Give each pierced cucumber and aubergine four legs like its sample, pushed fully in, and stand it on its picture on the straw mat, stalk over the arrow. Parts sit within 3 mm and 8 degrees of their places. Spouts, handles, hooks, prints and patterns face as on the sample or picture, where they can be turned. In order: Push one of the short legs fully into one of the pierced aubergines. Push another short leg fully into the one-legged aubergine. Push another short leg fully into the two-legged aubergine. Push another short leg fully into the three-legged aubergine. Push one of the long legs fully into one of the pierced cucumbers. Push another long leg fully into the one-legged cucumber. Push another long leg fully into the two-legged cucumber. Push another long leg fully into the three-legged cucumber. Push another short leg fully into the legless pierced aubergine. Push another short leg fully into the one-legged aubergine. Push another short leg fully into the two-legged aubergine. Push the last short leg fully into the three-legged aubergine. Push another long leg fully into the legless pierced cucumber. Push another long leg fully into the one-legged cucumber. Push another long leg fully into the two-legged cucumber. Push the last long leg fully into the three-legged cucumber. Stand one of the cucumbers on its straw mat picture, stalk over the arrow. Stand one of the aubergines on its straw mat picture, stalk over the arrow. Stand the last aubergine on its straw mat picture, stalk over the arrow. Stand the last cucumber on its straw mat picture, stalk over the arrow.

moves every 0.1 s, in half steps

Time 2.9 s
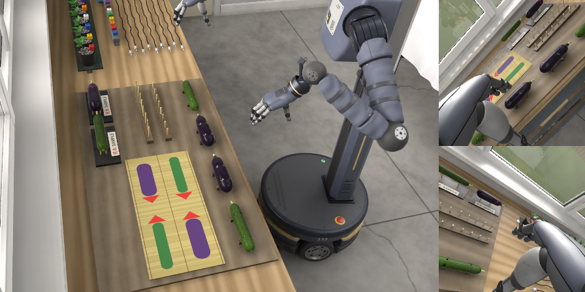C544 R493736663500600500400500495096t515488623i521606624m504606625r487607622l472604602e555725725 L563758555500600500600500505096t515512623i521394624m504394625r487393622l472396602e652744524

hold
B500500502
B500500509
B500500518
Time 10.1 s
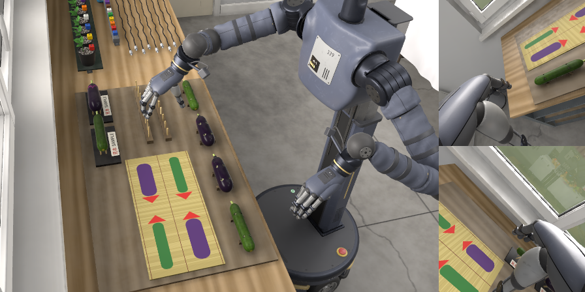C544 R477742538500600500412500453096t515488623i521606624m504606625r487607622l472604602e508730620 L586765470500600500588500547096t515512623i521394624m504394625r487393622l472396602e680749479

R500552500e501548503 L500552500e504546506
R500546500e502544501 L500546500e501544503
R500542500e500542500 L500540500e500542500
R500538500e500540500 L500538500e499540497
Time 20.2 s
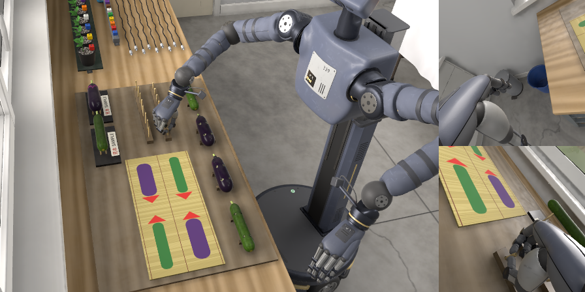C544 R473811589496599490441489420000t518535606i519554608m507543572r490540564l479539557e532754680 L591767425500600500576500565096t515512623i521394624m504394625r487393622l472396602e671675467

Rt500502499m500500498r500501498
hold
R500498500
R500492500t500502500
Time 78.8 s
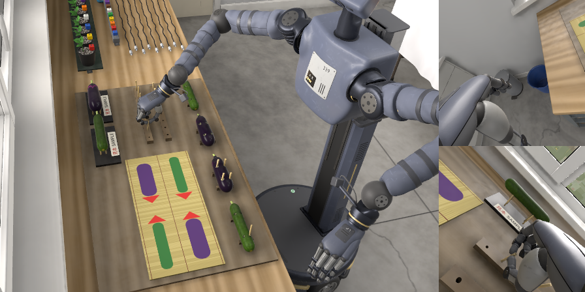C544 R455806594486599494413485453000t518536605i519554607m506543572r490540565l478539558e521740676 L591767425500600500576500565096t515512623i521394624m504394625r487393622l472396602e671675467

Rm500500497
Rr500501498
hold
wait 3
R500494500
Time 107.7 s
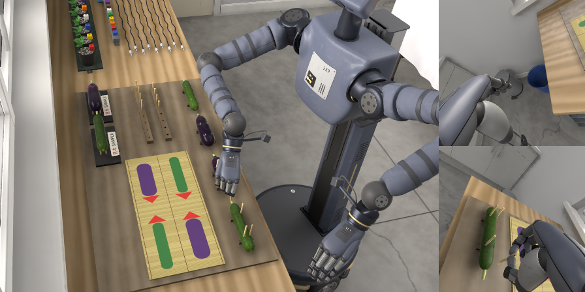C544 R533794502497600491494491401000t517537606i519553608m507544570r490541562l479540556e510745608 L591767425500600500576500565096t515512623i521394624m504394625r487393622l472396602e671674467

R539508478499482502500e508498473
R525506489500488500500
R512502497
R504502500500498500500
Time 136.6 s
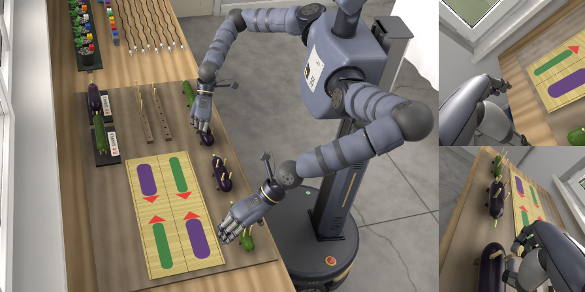C544 R508801582495600491490491401005t517531605i518560607m507544566r490542558l478541553e536743684 L536767448500600500594500534096t515512623i521394624m504394625r487393622l472396602e626674459

R487474518498506499500m500498508r500498507l500499504
R474478534498510499500t501501501m499500506
R457488555498516499500r500501503l501498504
R446498572499522497500r500500502
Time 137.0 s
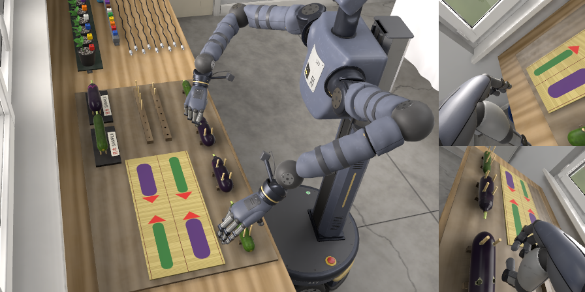C544 R501798591495599491481490402005t518532606i518562607m506543573r490541563l478540557e539740689 L536767448500600500594500534096t515512623i521394624m504394625r487393622l472396602e626674459

R439506582497524497500m500500502r500500502l501499503
R436506583496526498500
R436508583498526499500
R438508584499526497500r500499501e520488524
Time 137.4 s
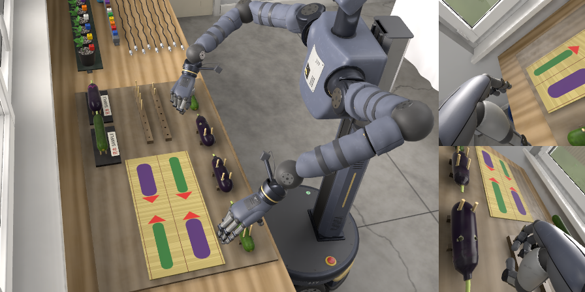C544 R487799609495599490462489408005t518532606i518562608m506543574r490541565l479539559e545739697 L536767448500600500594500534096t515512623i521394624m504394625r487393622l472396602e626674459

R436506583499526497500m500501500
R434506582498524499500
R437508581499524497500
R438506584499526497500
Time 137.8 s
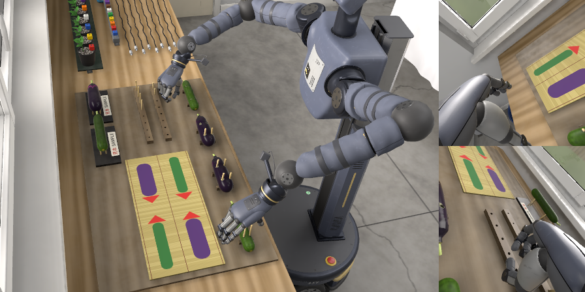C544 R475800625496599489448488416005t518532606i518562608m506544574r490540566l479539559e548737700 L536767448500600500594500534096t515512623i521394624m504394625r487393622l472396602e625674459

R438506584498526499500
R437508581498526499500
R439510576499524497500e493500492
R447512568499520497500e490502489
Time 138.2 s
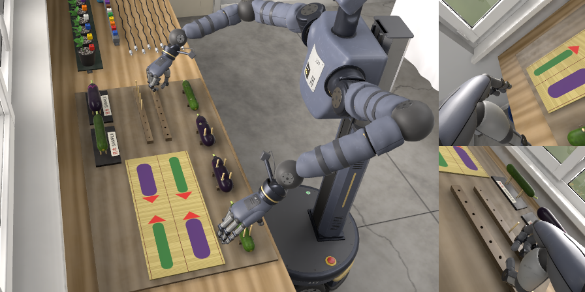C544 R461802642495599488432488427005t518532606i518562608m506544574r490540566l479539559e548738700 L536767448500600500594500534096t515512623i521394624m504394625r487393622l472396602e625674459

R462520551500516500500e492508490
R477528531500510500500
R489532515
R497532503
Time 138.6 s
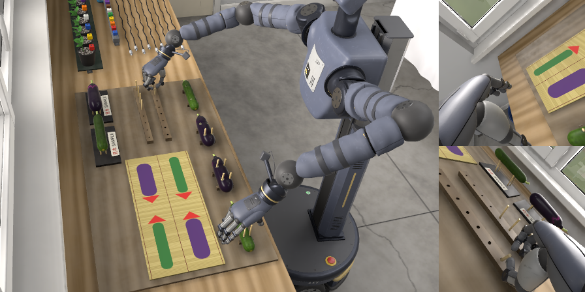C544 R455809650495599488427489433005t518532606i518562608m506544574r490540566l479539559e546741697 L536767448500600500594500534096t515512623i521394624m504394625r487393622l472396602e625674459

R499524497
R501514498
R502506501
hold
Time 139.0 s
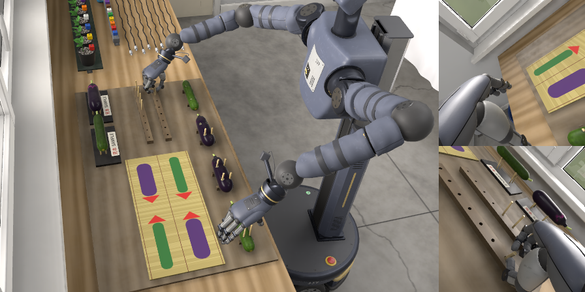C544 R455811650495599488427489433005t518532606i518562608m506544574r490540566l479539559e546743696 L536767448500600500594500534096t515512623i521394624m504394625r487393622l472396602e625674459

R500500500
hold
Rt499504500i500496500
hold
Rt500504500i501495500
R500498500i500495500
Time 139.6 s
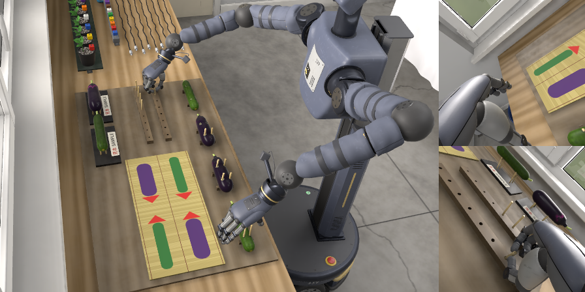C544 R455811650495599489427489433000t517536606i518558608m506544574r490540566l479539559e546743696 L536767448500600500594500534096t515512623i521394624m504394625r487393622l472396602e625674459

Ri500495500
Rt500501500i501495500
Rt500499499i500499499r500500499
Rm500500498r500501498l500500498
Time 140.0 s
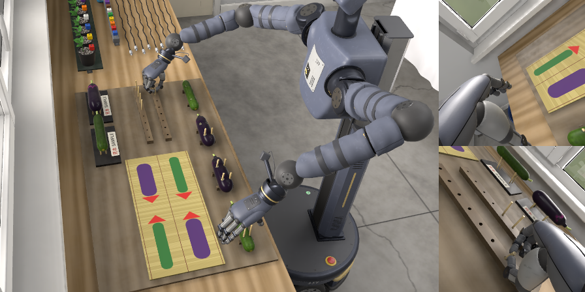C544 R455811650495599489427489433000t517536607i519555608m506544574r490540566l479539559e546743696 L536767448500600500594500534096t515512623i521394624m504394625r487393622l472396602e625674459

Rt500502499i500498499m500500497r500500497
Rm500500497r500500497l500500498
Rm500500498r500500498
Rl501501499
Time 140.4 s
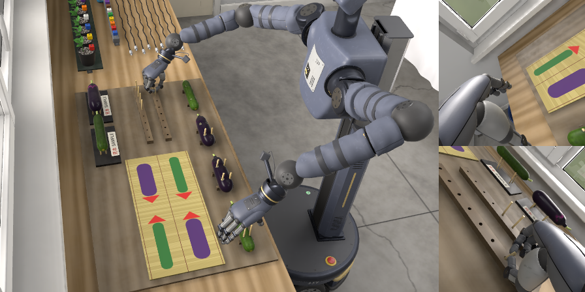C544 R455811650495599489427489433000t517536606i519554608m506544571r490540563l478539557e546743696 L536767448500600500594500534096t515512623i521394624m504394625r487393622l472396602e625674459

Rm500500499r500501499
hold
R500494500
R500486500
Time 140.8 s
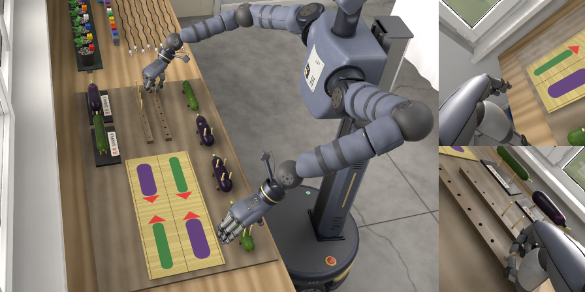C544 R455810650495599489427489433000t517536607i519554608m506544570r490541562l479540556e546743696 L536767448500600500594500534096t515512623i521394624m504394625r487393622l472396602e625674459

R503474499
R507464499500498500500
R517454492500492500500
R527450484500486500500
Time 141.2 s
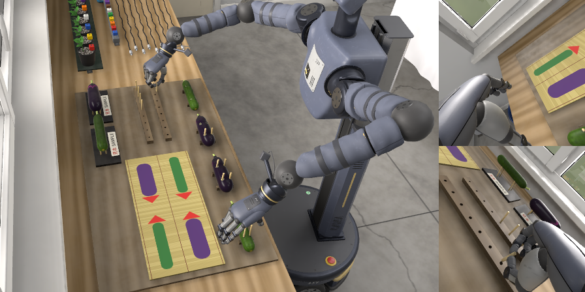C544 R458802649495599489429489430000t517536607i519554608m506544570r490541562l479540556e547739699 L536767448500600500594500534096t515512623i521394624m504394625r487393622l472396602e625674459

R543456467502482501500
R555466450501478503500e516476523
R563480438501476503500
R566490431500474500500
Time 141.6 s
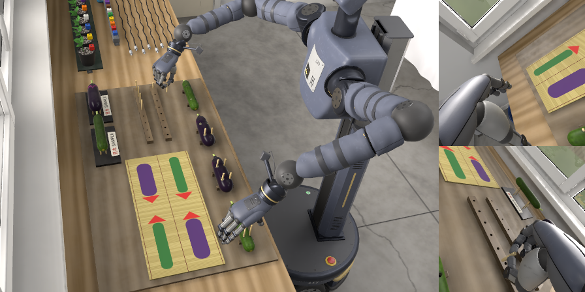C544 R468796639495599489440488421000t517536607i519554608m506544570r490541562l479540556e550735704 L536767448500600500594500534096t515512623i521394624m504394625r487393622l472396602e625674459

R567494425500474500500
R567494425502474501500
R569494426502474501500
R569494426499474502500
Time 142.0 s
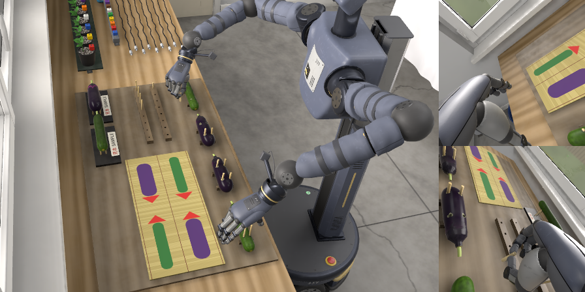C544 R485794621496599489459489409000t517536607i519554608m506544570r490541562l479540556e551735704 L536767448500600500594500534096t515512623i521394624m504394625r487393622l472396602e625674459

R568494428499474502500e489500491
R565494429500474500500e484498486
R565496433502476501500
R565502439502476501500
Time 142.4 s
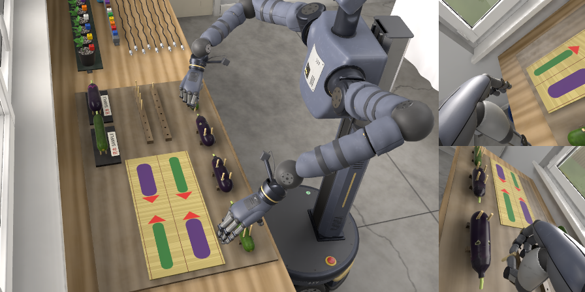C544 R500794606497599490477489403000t517536607i519554608m506544570r490541562l479540556e548735701 L536767448500600500594500534096t515512623i521394624m504394625r487393622l472396602e625674459

R560508455500478500500
R552510468499482502500
R538508480499488502500
R523504488500492500500
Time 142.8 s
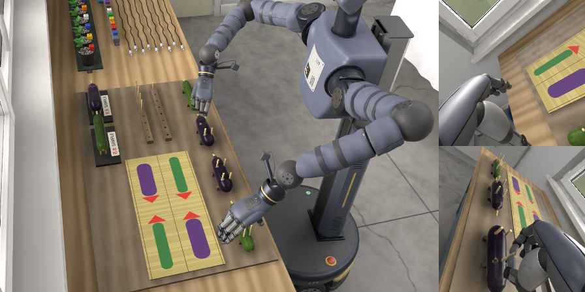C544 R510795600497599489489489401000t517536607i519554608m506544570r490541562l479540556e547738699 L536767448500600500594500534096t515512623i521394624m504394625r487393622l472396602e625674459

R511502494
hold
hold
hold
R499506502
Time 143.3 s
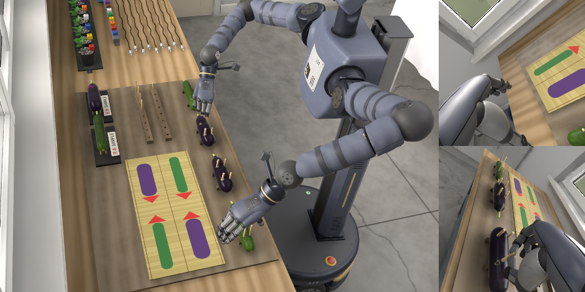C544 R510796600498599489490489401000t517536607i519554608m506544570r490541562l479540556e546738699 L536767448500600500594500534096t515512623i521394624m504394625r487393622l472396602e625674459

R500510500501500498500
R498512499
R498514499
R498514499
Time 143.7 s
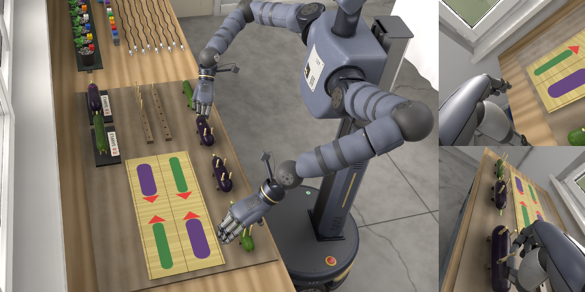C544 R510799599499599490490490401000t517536607i519554608m506544570r490541562l479540556e546739698 L536767448500600500594500534096t515512623i521394624m504394625r487393622l472396602e625674459

R500512500
R500510500
R500506500
hold
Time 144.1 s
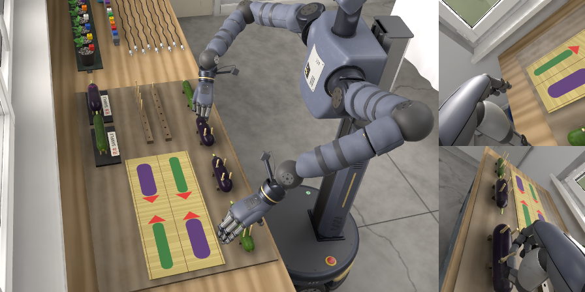C544 R510800599498599490490490401000t517536607i519554608m506544570r490541562l479540556e546740698 L536767448500600500594500534096t515512623i521394624m504394625r487393622l472396602e625674459

hold
R499502502t502508496i502493496
Rt503515491i503486491m500500498r500500499l500500499
R500506500t504522485i504480485m500500497r500501497l500500498
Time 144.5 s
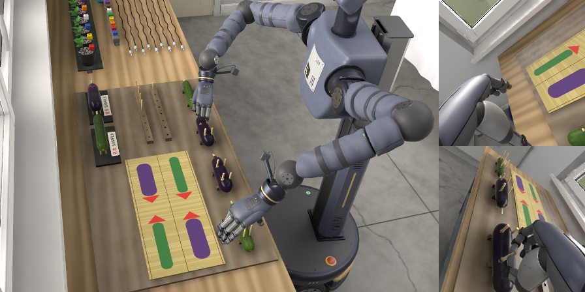C544 R510800600498599490490490401000t518537606i520554608m506544569r490541561l479540556e546740698 L536767448500600500594500534096t515512623i521394624m504394625r487393622l472396602e625674459

R500508500t504522485i504480484m500500497
R500512500t504523484m500500497r500501497l500501498
R500514500t504523485m500500497r500501497l500501498
R499516502m500500497l500501498
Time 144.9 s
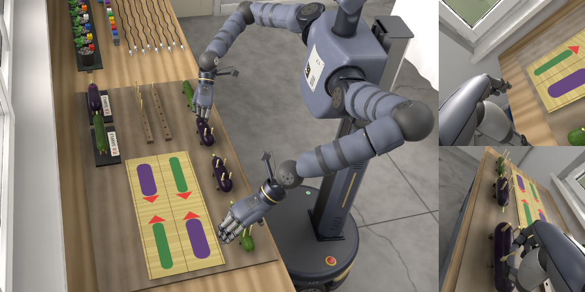C544 R510802600498599490490490401000t518538606i519554608m506544565r490542558l478541553e546741697 L536767448500600500594500534096t515512623i521394624m504394625r487393622l472396602e625674459

R500516500m500501498r500501498l500501498
R500516500
R499520502
R499522502501500498500
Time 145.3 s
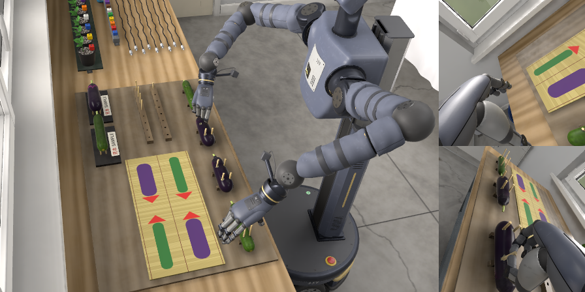C544 R510803600498599489490489401000t518537605i519554607m506545563r490543556l478542551e547741697 L536766448500600500594500534096t515512623i521394624m504394625r487393622l472396602e625674459

R499524502
R497526501
R497522501
hold
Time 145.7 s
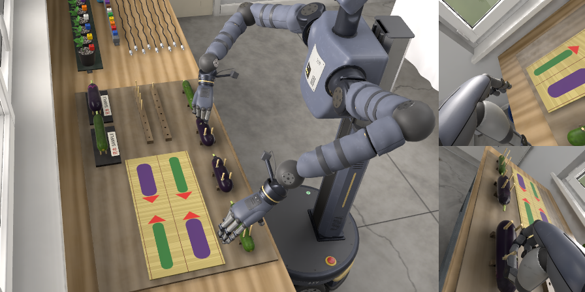C544 R510804600499599489490489401000t518537605i519554607m506545563r490543556l478542551e547742697 L536766448500600500594500534096t515512623i521394624m504394625r487393622l472396602e625674459

R497520501
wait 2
R497518501t501512494i502488494
R497514501t500499500i500499500
R499510502t500498500i500501500
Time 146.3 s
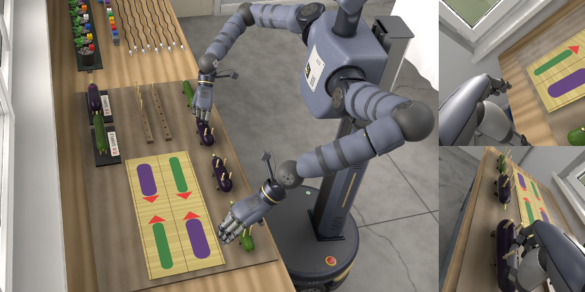C544 R510805600499599490490490401000t518537605i519553607m506545563r490543556l478542551e546742697 L536767448500600500594500535096t515512623i521394624m504394625r487393622l472396602e625674459

R500498500498500499500t500496501i499503500
R502488501t500496501i499505500
R502484501t500497500i499506500m500500501r500500501l500500501e498486505
R498478504t500499500m500499505r500499502l500498503
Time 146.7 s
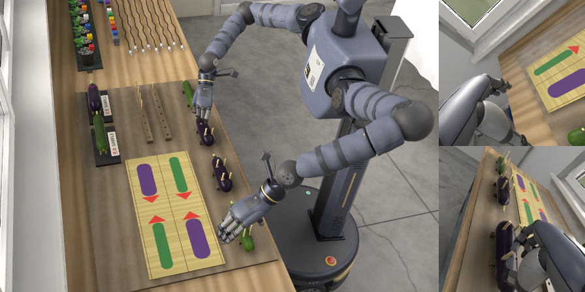C544 R510803600499599489489489401004t518533606i518559607m506545564r490543557l478542552e546741697 L536767448500600500594500534096t515512623i521394624m504394625r487393622l472396602e625674459

R491474509500504500500i500503500m500498507r500498506l501497505
R475476526500510500500m500499507r500499504l500499504
R457482546500516500500t500499500m500500506l500501503
R441494563498520499500r500500502l500500502
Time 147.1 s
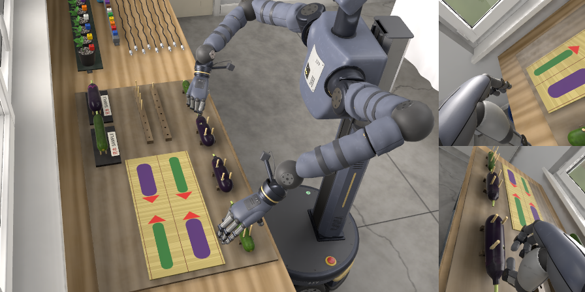C544 R503798607498599489481489402004t518533606i518561607m506543573r490541561l478541557e548738701 L536767448500600500594500534096t515512623i521394624m504394625r487393622l472396602e625674459

R430504576499524497500l500500502
R424506580499528497500r500500502
R424506580498528499500r500500502l501500501
R427506579500528500500
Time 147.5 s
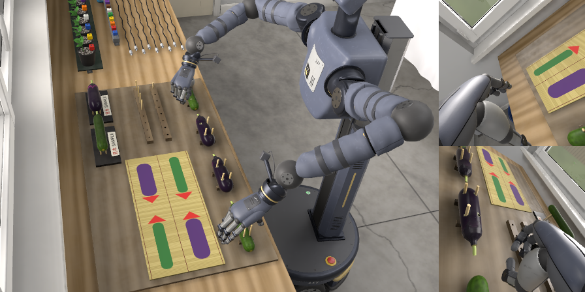C544 R487800624498599488461488409005t518532606i518561607m506544574r490541564l478540559e552737704 L536767448500600500594500534096t515512623i521394624m504394625r487393622l472396602e625674459

R427508579500528500500r500500502e501494503
R425506578500526500500r500499501l500499501
R424506580501526498500r500499501
R427508579499528497500
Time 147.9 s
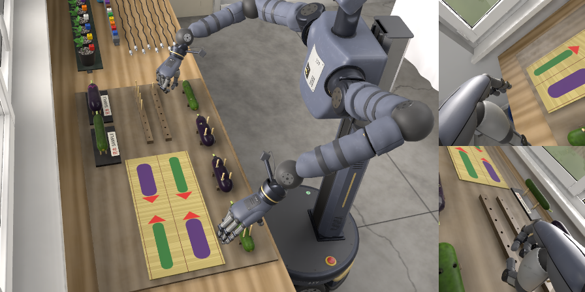C544 R470801641497599489443489418005t518532606i518561607m506544574r490540566l478539560e552737704 L536767448500600500594500534096t515512623i521394624m504394625r487393622l472396602e625674459

R428506577498528499500
R429508575500526500500
R434510569500524500500
R450520552500518500500
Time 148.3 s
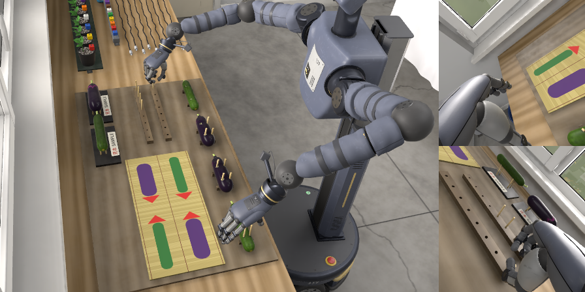C544 R455803657495599488429488431005t518532606i518561607m506544574r490540566l478539560e548739700 L536767448500600500594500534096t515512623i521394624m504394625r487393622l472396602e625674459

R467528534500512500500
R484532515502506501500e490510484
R497532503e493508490
R500526500
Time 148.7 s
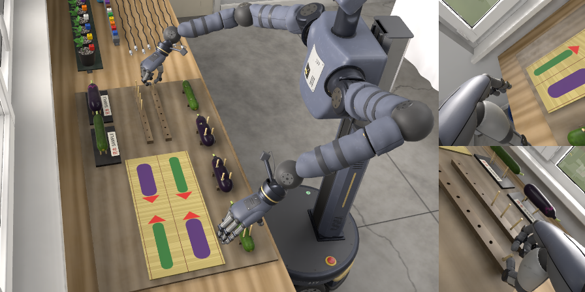C544 R452810660495599489426489433005t518532606i518561607m506544574r490540566l478539560e545742696 L536767448500600500594500534096t515512623i521394624m504394625r487393622l472396602e625674459

R501518498
hold
hold
hold
R502500501t500504500i500495500
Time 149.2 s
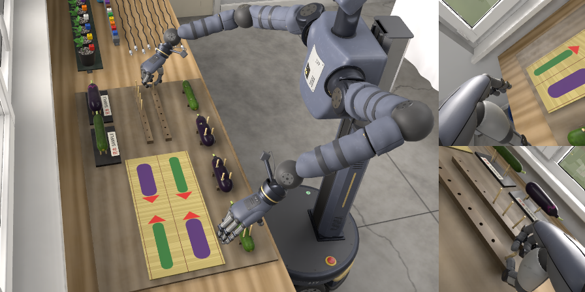C544 R452811660495599489427489433005t518532606i518561608m506544574r490540566l478539560e545743695 L536767448500600500594500534096t515512623i521394624m504394625r487393622l472396602e625674459

R502498501
hold
Rt500502500i501495500
hold
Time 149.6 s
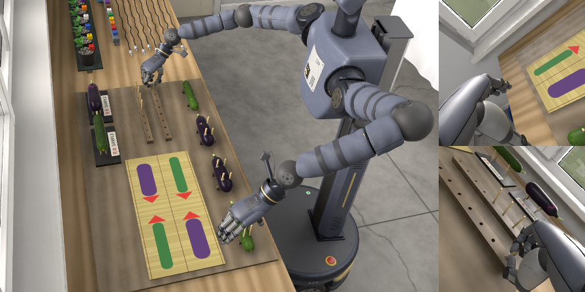C544 R453811660495599489426489433000t518536606i519555608m506544574r490540566l478539560e545743695 L536767448500600500594500534096t515512623i521394624m504394625r487393622l472396602e625674459

Rt500498500i501495500
Rt500499499i500499499l501500499
Ri500500499m500500498r500500498l501500498
Rt500503499i500499499m500500497r500500497l500500497
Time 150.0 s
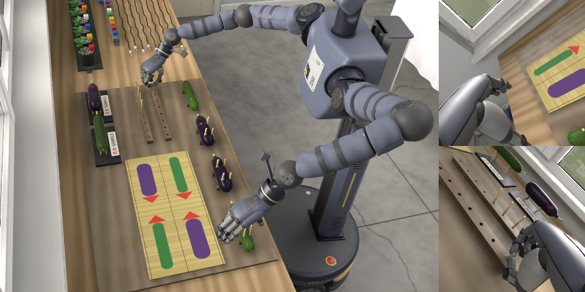C544 R453811660495599489427489433000t518535606i519554608m507544573r490540565l479539558e545743695 L536767448500600500594500534096t515512623i521394624m504394625r487393622l472396602e625674459

hold
Rm500500498
Rr500501499l500501499
hold
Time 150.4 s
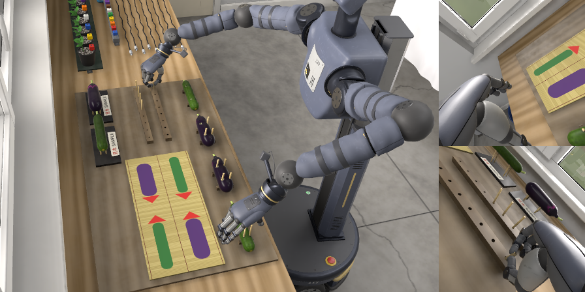C544 R453811660495599489427489433000t518536606i519554608m507544570r490540563l478539557e545743695 L536767448500600500594500534096t515512623i521394624m504394625r487393622l472396602e625674459

R500494500m500500499
R500486500
R503474499
R507462499500498500500
